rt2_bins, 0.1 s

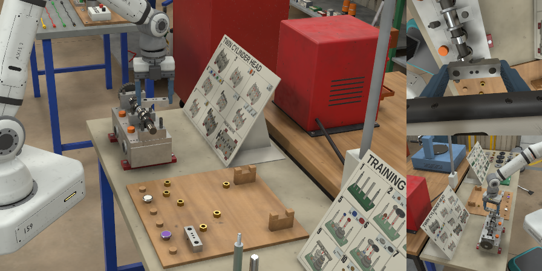R 230 437 186, 1 0 -100, 81 59 1, 77. Base. Camera 1042 -884 871, -40 80 -46, 89 46 2

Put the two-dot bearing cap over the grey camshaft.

0 113 136 127 128 128 139 99 128 128 128
